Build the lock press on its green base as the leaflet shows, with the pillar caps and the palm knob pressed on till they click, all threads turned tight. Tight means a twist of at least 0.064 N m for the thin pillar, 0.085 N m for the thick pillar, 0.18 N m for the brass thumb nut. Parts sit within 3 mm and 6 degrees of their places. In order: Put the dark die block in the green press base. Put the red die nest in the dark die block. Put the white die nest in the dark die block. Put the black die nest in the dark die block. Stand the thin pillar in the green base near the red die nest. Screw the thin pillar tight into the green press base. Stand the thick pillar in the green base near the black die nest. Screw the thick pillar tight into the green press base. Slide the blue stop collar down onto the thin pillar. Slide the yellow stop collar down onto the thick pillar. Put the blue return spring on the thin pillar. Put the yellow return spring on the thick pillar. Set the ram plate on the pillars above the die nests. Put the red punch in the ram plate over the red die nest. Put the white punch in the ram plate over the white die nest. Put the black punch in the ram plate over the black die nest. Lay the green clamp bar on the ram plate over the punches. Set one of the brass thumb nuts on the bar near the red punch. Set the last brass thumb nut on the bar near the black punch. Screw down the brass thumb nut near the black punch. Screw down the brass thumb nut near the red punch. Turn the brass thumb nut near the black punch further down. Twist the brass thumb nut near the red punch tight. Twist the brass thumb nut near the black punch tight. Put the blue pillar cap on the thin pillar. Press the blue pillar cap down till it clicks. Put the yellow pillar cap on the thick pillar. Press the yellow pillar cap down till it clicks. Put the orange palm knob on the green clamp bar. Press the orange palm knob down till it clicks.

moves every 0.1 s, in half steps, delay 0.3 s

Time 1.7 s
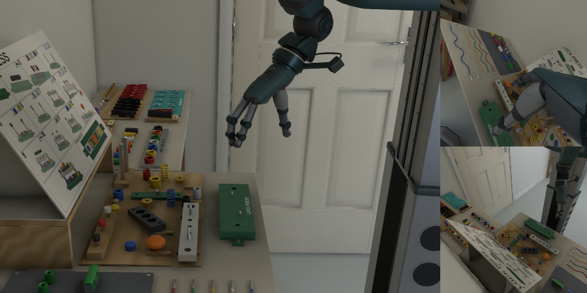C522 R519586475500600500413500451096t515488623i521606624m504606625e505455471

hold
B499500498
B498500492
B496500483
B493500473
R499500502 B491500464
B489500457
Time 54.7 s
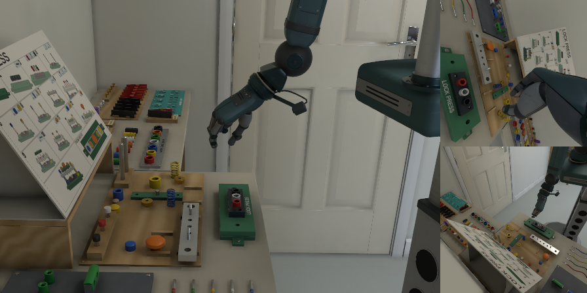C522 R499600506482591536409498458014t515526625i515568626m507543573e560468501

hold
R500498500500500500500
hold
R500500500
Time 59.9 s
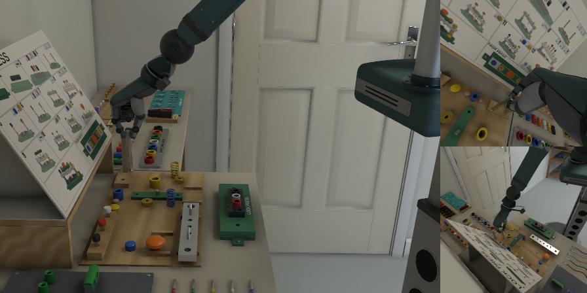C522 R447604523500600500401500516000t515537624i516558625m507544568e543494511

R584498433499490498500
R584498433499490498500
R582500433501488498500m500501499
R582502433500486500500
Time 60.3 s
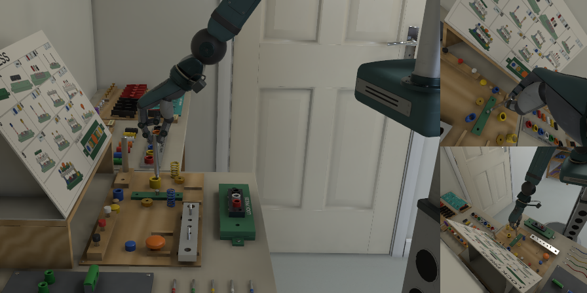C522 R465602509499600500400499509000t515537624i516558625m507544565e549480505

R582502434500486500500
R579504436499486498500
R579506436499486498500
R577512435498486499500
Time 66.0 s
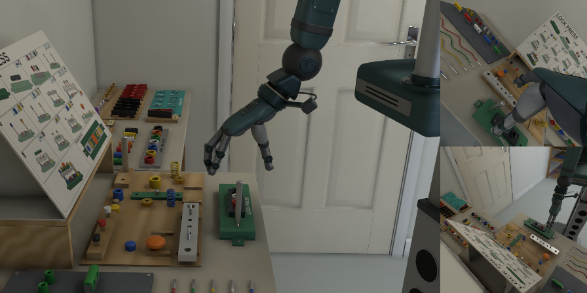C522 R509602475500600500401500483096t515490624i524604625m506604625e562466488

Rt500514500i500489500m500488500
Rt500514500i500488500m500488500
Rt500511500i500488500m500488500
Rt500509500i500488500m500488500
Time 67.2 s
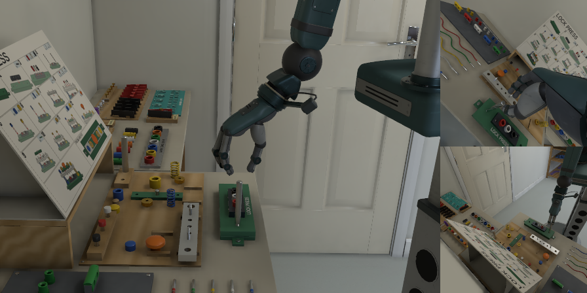C522 R509602475500600500401500483025t515527624i524568625m506567625e562466488

Rt499496501i500502501m500501501
Rt500501500i500501500m500499500
Rt500506499i500498499m500497499
Rt500499500i501500500m500500501
Rt500504500i500497500m500498500
R500502500t500495501i500502501m500502501
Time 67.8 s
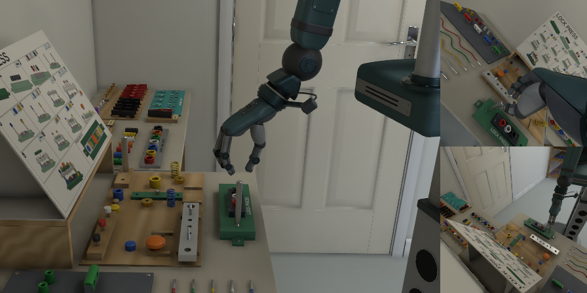C522 R509602475500600500401500483022t515529624i524567625m506565625e562466488

Ri500500501
R500502500
Ri500499500
R502502501
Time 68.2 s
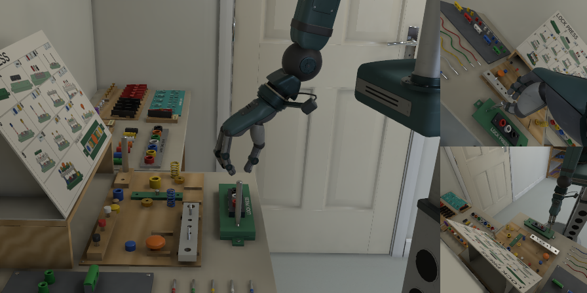C522 R509603475500600500401500483019t515531624i524566625m506564625e562466488

hold
R500502500
R500502500
R500504500
hold
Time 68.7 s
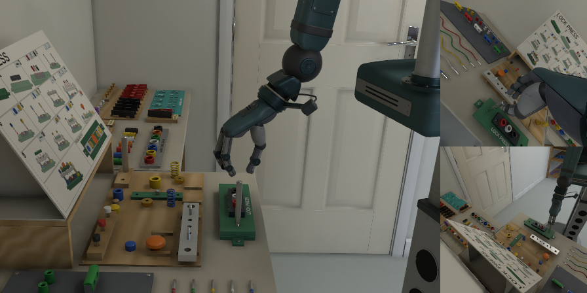C522 R509603475500600500401500483022t515528624i524565625m506565625e562466488

R499502502
R499502502
R500504500
hold
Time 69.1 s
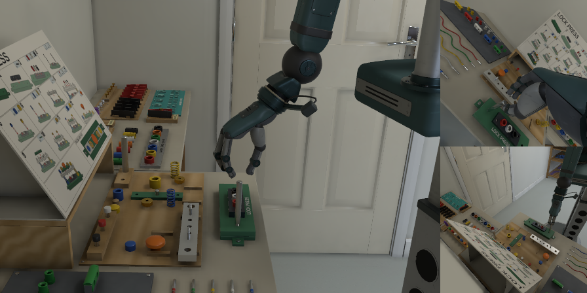C522 R509604475500600500401500483022t515528624i524565625m506565625e561467488

R500502500
R502502501
R502504501
hold
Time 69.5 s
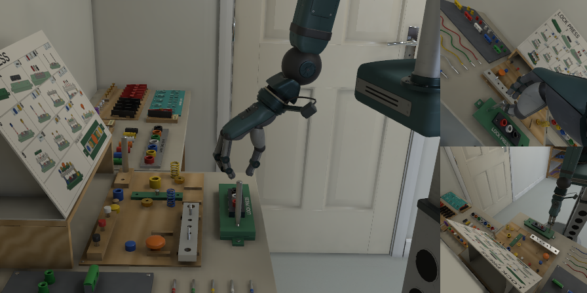C522 R509604475500600500401500483022t515528624i524565625m506565625e561467488

R500502500
R500502500
hold
R500502500
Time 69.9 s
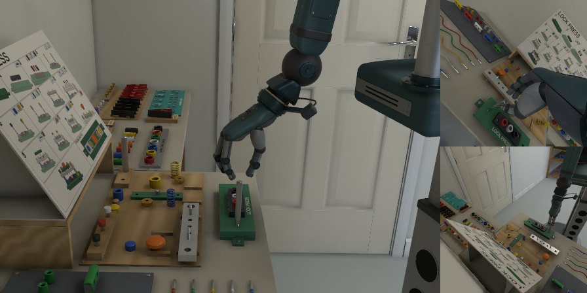C522 R509605475500600500401500483022t515528624i524565625m506565625e560468488

hold
R500502500
hold
R499502502
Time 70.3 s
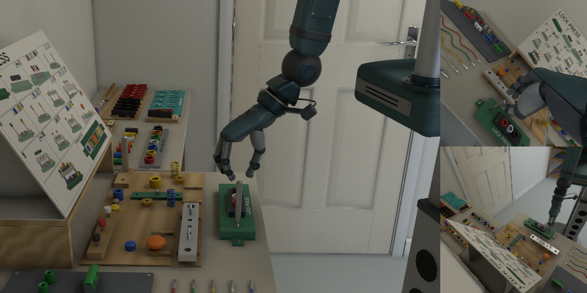C522 R509605475500600500401500483022t515528624i524565625m506565625e560468488

hold
hold
R501500496516476496500
R500500492533450493500
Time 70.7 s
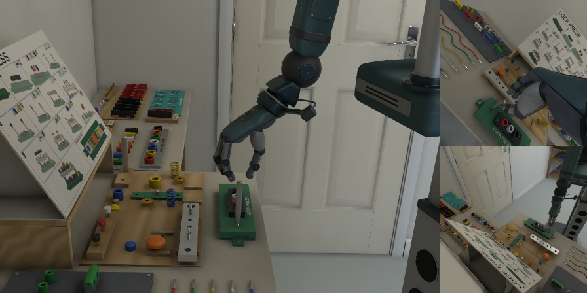C522 R509606475500600500401500483022t515528624i524565625m506565625e560468488

R501500490547426491500
R503502488555410491500
R503504488555400489500
R505504491553396489500
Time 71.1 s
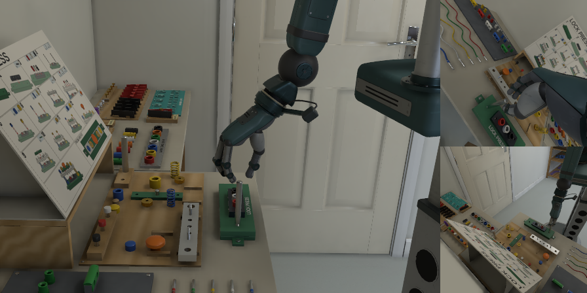C522 R509606475501599512406505467022t515528624i524565625m506565625e560468487

R508504494550396487500
R509502497545394488500
R509502498541392487500
R508502502537392486500
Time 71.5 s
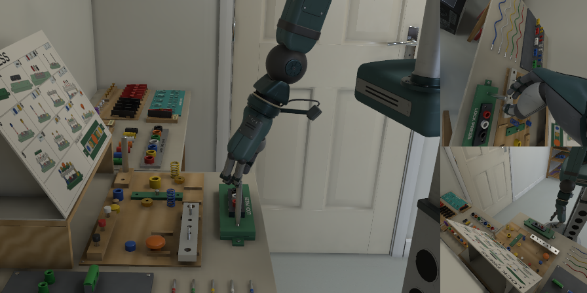C522 R509606475487588546449534421022t515528624i524565625m506565625e561468483

R505502504534390485500
R504500507530388484500
R503498509526388483500
R501498511520390481500
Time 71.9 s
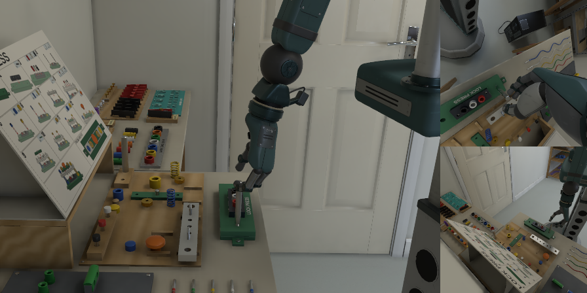C522 R509606475455575549518561423022t515528624i524565625m506565625e561469481

R499498510514404481500
R500500508509426484500
R499500504503458490500
R499500502
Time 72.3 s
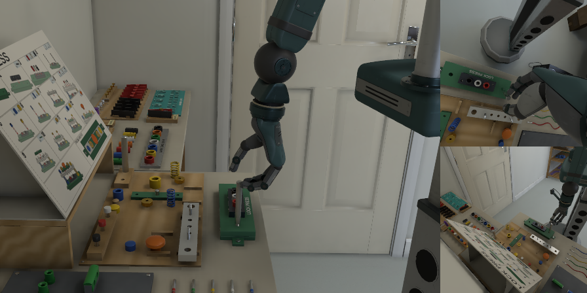C522 R509606475436575516571566474022t515528624i524565625m506565625e560469481

R500500500500498500500
hold
hold
hold
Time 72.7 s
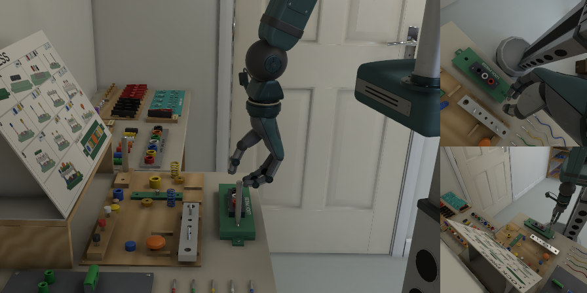C522 R509606475440580497580560504022t515528624i524565625m506565625e559470482

R500498500
hold
R500502500
R500512500
R500522500
R500526500
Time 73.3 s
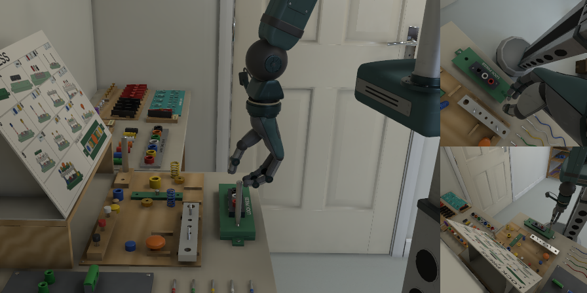C522 R509606475440580497580560504022t515528624i524565625m506565625e560470482

R500526500
R500516500
hold
hold
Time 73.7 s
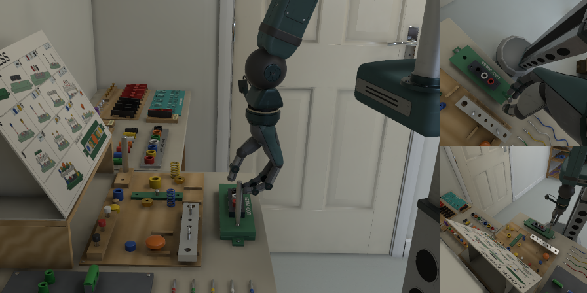C522 R509611475440580497580560504022t515528624i524565625m506565625e557472482

hold
Rt500504500i500495500m500495500
hold
Ri500495500m500495500
Rt500503501i500495500m500495500
Rt500498501i500495500m500495500
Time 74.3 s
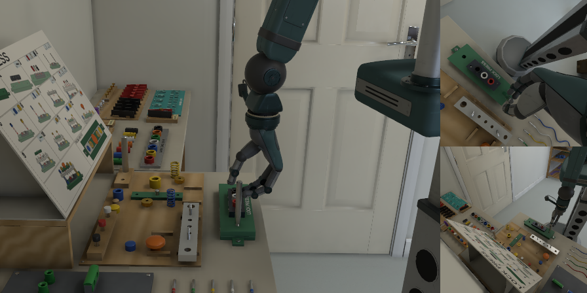C522 R509612475440580497580560504021t515529624i524564625m506565625e556474482

Ri500500499m500494500
Ri500501499m500493499
R498500501m500492499
Rt500504499m500497498
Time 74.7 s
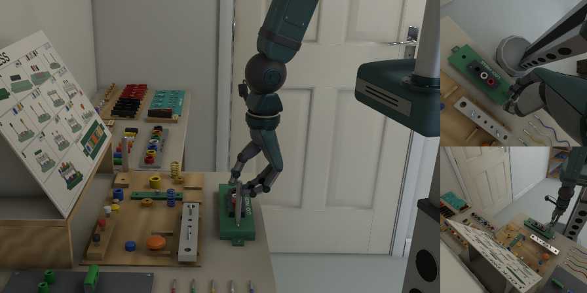C522 R509612475440580497580560504014t515531625i524559626m506560626e556474482

Rt500511497i499496499m500494496
Rt501517495i498493498m499492495
Rt502519494i498490498m499489495
R500500500500516500500i498490497m499491496
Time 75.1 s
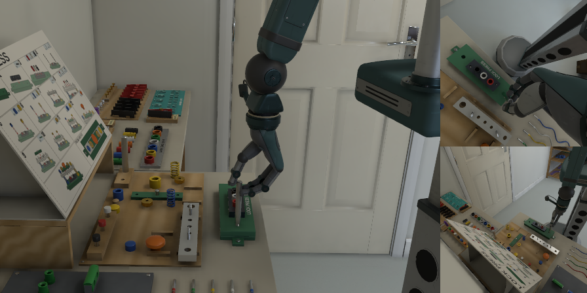C522 R510612475440580497580560504014t516530625i524560625m506556627e556474481

R499500498500542500500t502515495m500496498
R498500493500570500500t503517494i498490496m500498499
R497500491499594502500
R497502491499608502500
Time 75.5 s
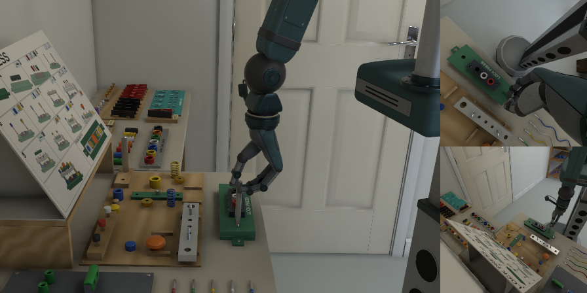C522 R509612475440580500580560500006t515534624i524559626m506551623e556474481

R494502492499614502500i498489496m500498499
R492500493500614500500
R491500495500614500500
R490502497499614502500
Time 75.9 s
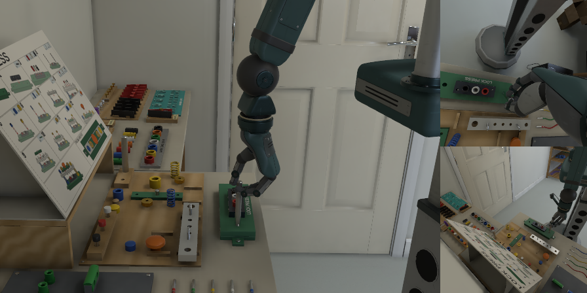C522 R509612475448580530569560460006t514534624i524559625m506551623e555476479

R490500499499614502500m500499500
R489500501499614502500
R489500503499614502500
R490500505499614502500
